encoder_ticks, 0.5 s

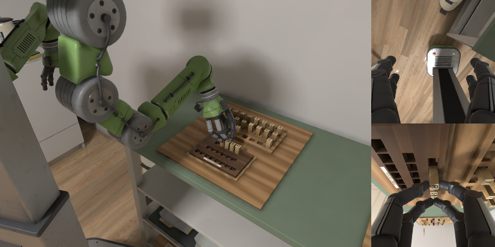R joints 27 -14 36 87 101 132 120, 346 -470 73, -20 -44 -88, 91 -42 0, 12, tips 18 -12 147, 18 16 146, -18 6 146, -18 -6 146. L joints -10 -56 95 79 108 162 -152, 359 148 192, 0 0 -100, 0 -100 0, 126, tips 18 74 147, 18 -74 147, -18 -74 147, -18 74 147. Torso joints 792. Base. Camera -405 -518 665, 79 21 -58, 24 -97 -2
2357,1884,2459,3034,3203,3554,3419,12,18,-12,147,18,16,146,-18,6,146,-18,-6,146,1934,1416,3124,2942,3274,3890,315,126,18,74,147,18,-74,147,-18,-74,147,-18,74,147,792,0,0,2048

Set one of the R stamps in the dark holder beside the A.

2357,1889,2436,3034,3224,3526,3447,0,18,-5,144,18,7,143,-18,-1,143,-18,1,143,1934,1416,3125,2941,3273,3890,315,126,18,74,147,18,-74,147,-18,-74,147,-18,74,147,792,0,0,2048
